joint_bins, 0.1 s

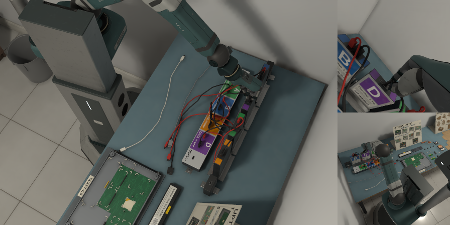R joints 97 41 95 2 -8, -12 -650 174, -9 -8 -99, -2 -100 9, 0, tips 14 42 124, 16 57 127, 7 45 63. Torso joints 686. Base. Camera -722 -698 1431, 39 22 -89, 35 -93 -7

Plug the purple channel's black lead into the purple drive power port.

128 128 128 128 128 1 128 128 128 128 129 129 128 128 128 128 128 128 128
